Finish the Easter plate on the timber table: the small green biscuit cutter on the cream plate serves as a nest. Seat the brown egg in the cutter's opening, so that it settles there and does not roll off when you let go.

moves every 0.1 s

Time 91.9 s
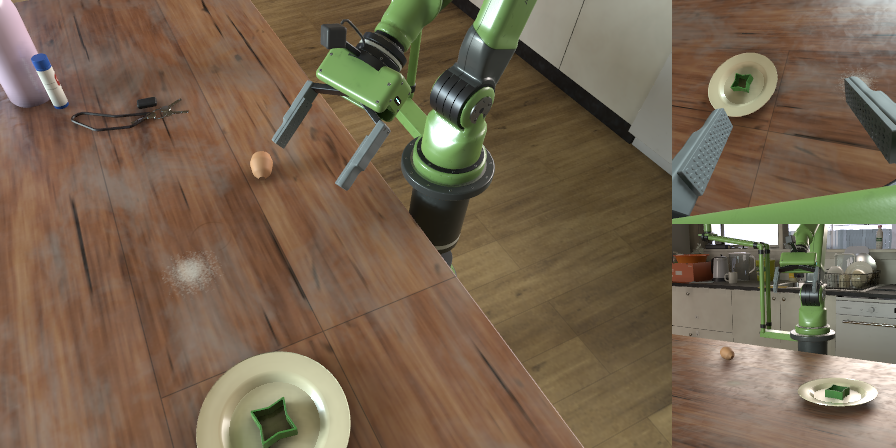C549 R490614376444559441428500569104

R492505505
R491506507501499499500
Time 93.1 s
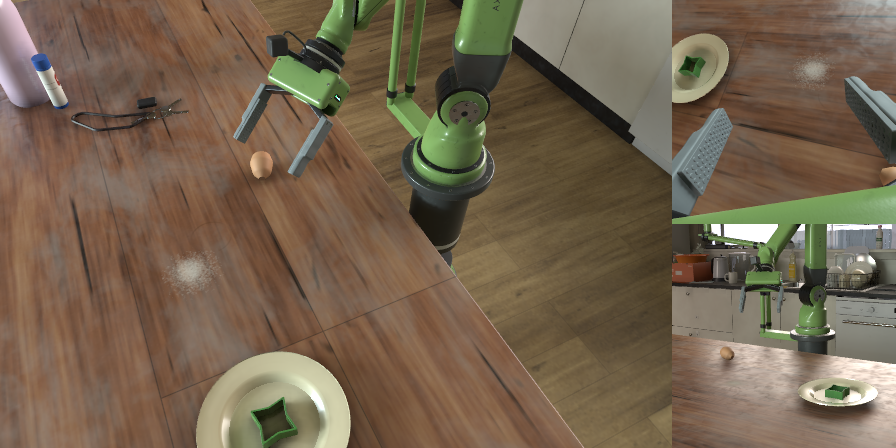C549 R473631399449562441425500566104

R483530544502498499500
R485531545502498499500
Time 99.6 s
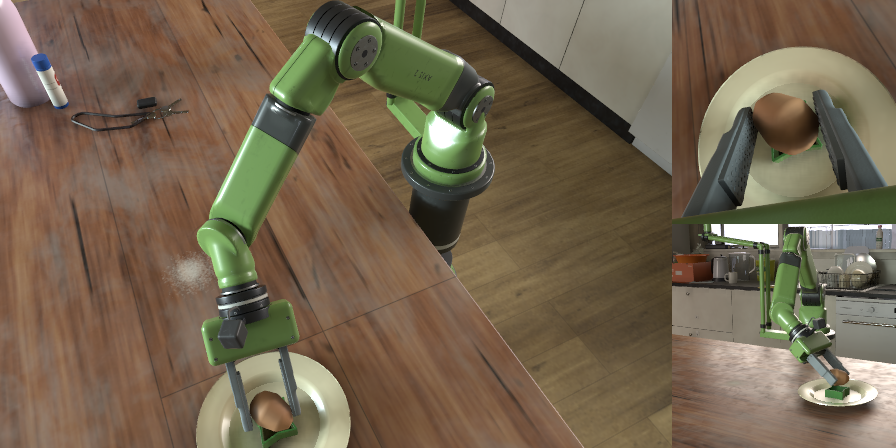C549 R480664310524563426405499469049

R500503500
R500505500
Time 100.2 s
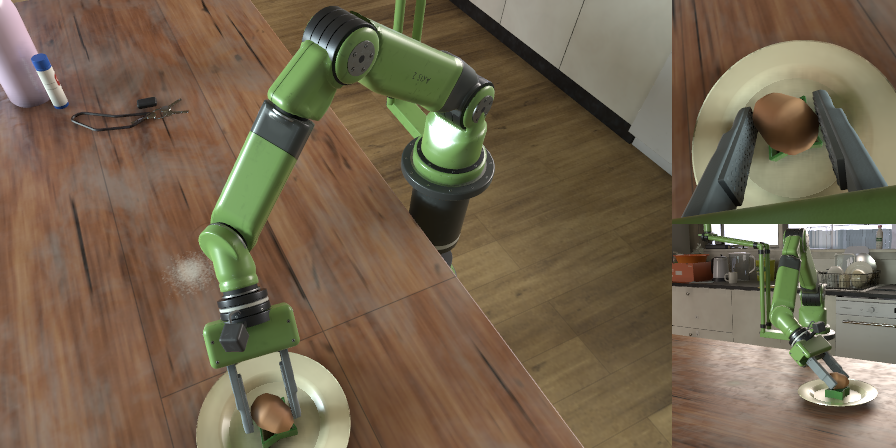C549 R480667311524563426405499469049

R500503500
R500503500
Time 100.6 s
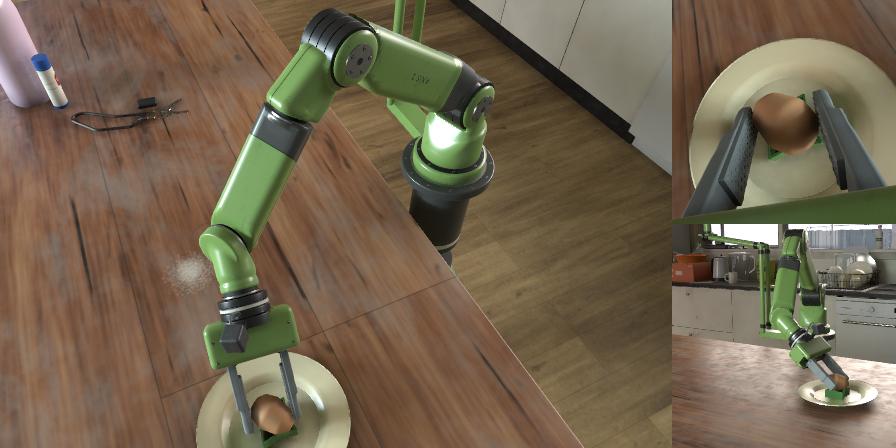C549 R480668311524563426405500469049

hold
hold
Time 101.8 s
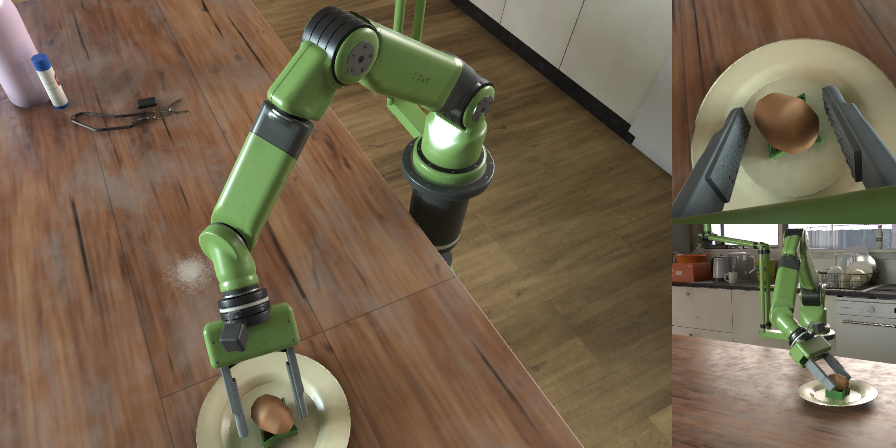C549 R480666311524563426405499469065

R495472514
R494466520
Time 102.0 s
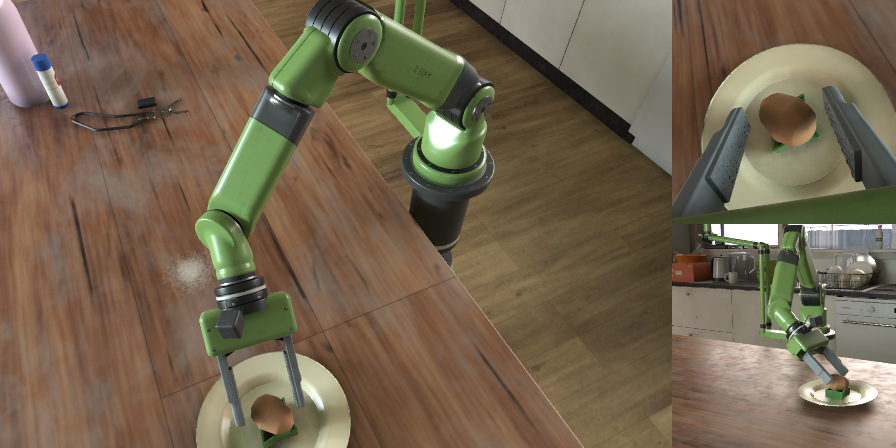C549 R479661314524563426405499469065

R492463525
R492465526
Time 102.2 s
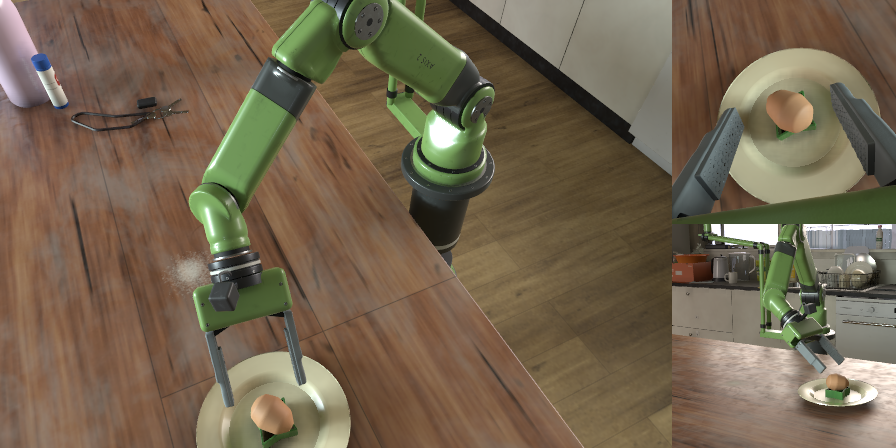C549 R478654318524563426405499469085

R492471523
R494479517
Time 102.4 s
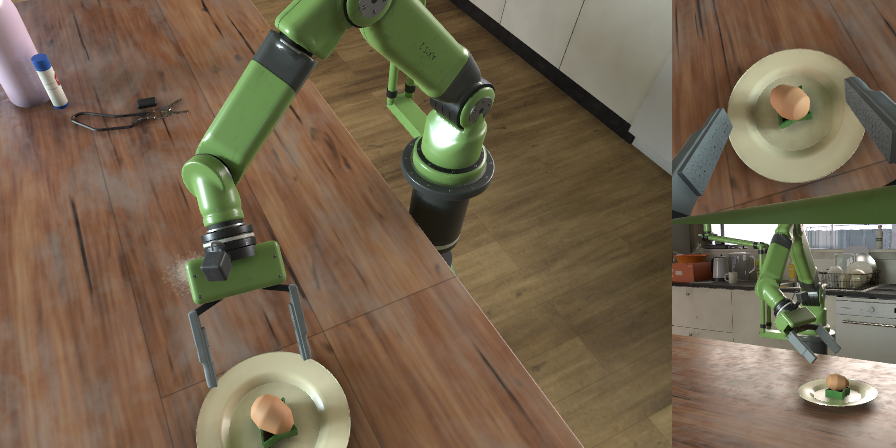C549 R476648323524563426405499469104

R497489509
hold
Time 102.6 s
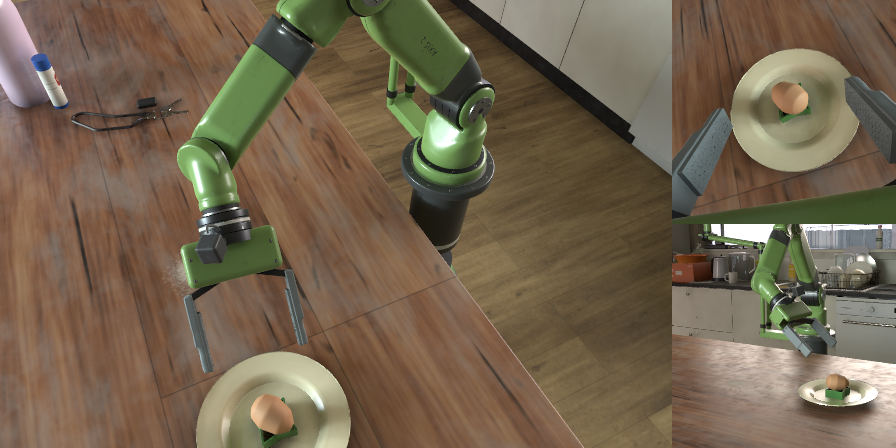C549 R475645326524563426405499469104

hold
hold
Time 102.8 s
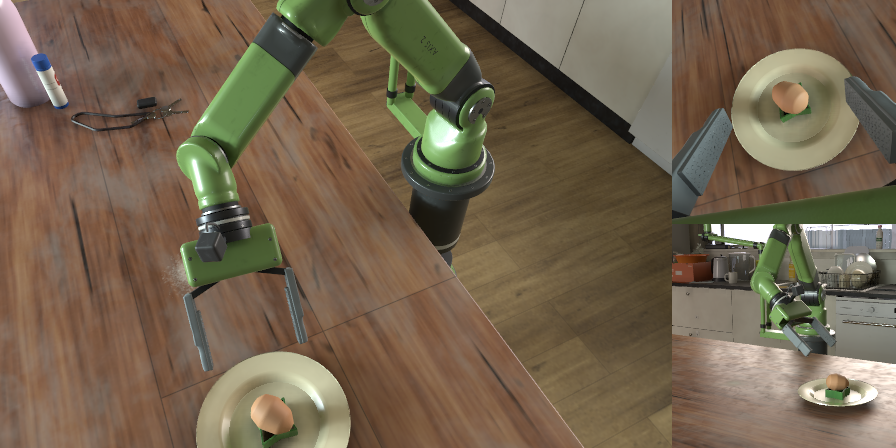C549 R475645326524563426405499469104

hold
hold
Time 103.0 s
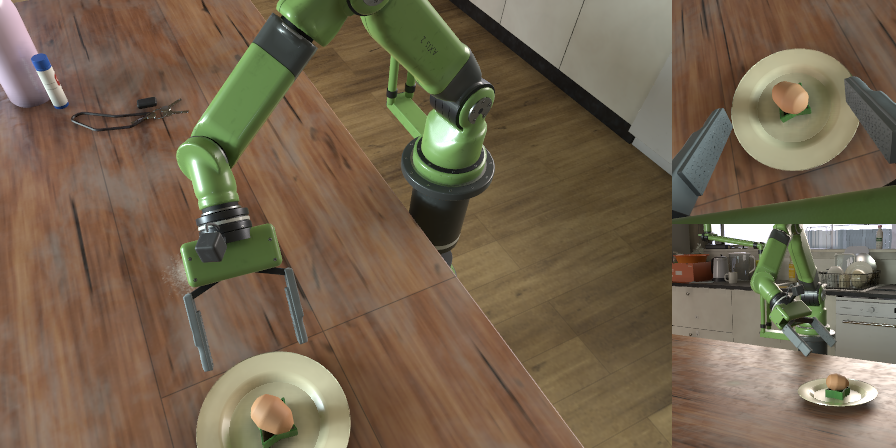C549 R475645326524563426405499469104

hold
hold
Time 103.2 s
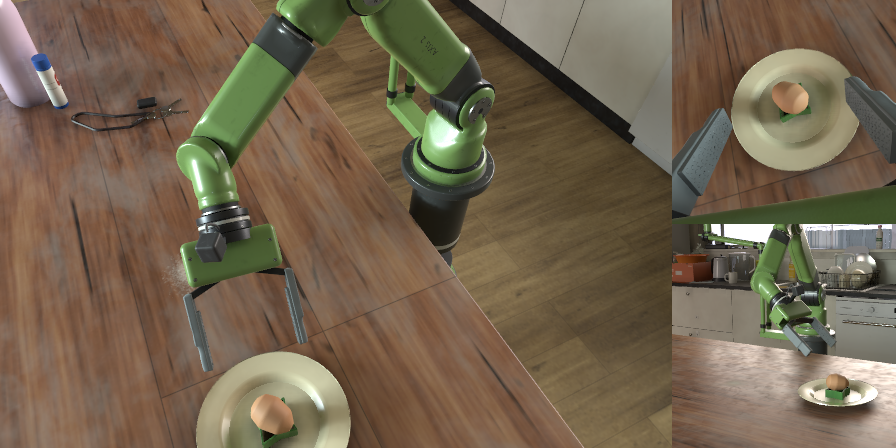C549 R475645326524563426405499469104

hold
hold
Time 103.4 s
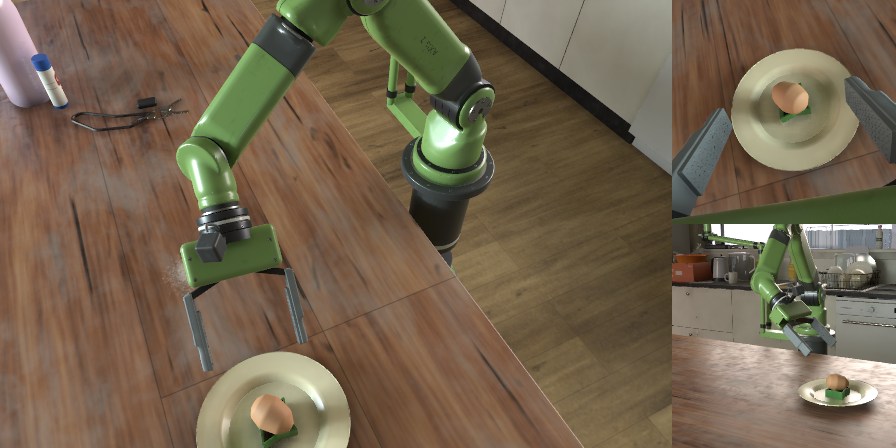C549 R475645325524563426405499469104

done
